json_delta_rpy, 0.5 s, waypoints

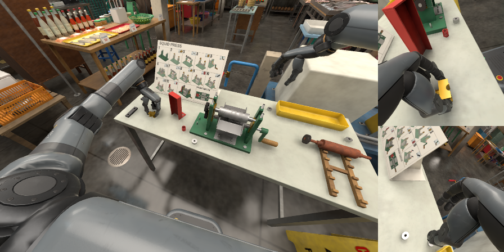R 691 -228 1039, 0 0 -100, 82 57 0, 52, tips 17 12 123, 27 81 125, 6 81 125, -16 81 121. L 565 341 818, -36 3 -93, -10 99 8, 17, tips 17 -23 123, 26 -70 125, 6 -44 75, -13 -40 67. Base. Head 14 50. Camera 125 19 1311, 62 16 -77, 25 -97 0

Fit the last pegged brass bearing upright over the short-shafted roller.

{"right": {"position": {"x": -0.3, "y": -0.1, "z": 0.3}, "thumb": {"thumb_x": -0.1, "thumb_y": -0.3, "thumb_z": -0.1}, "index": {"index_x": 0.2, "index_y": 0.2, "index_z": -0.2}, "middle": {"middle_x": 0.0, "middle_y": 0.0, "middle_z": 0.1}, "ring": {"ring_x": 0.0, "ring_y": 0.1, "ring_z": 0.0}}, "left": {"position": {"x": 0.0, "y": 0.0, "z": 0.2}, "grip": 0.00, "thumb": {"thumb_x": 1.4, "thumb_y": -14.6, "thumb_z": -3.4}, "index": {"index_x": -1.1, "index_y": 16.8, "index_z": -5.0}, "middle": {"middle_x": 0.0, "middle_y": 0.0, "middle_z": -2.5}, "ring": {"ring_x": 0.0, "ring_y": 0.0, "ring_z": -2.5}}}
